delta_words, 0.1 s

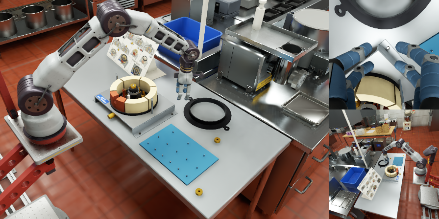R 113 878 1155, -5 100 5, 6 5 -100, 37, tips 18 -27 147, 18 27 147, -18 27 147, -18 -27 146. Base. Camera 1012, 2 65 76, 100 -3 0

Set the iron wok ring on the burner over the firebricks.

R right 50 down 23 away 3 tipnear 2 cw 21 open 1i500499500m500500500r500500500 B500500500
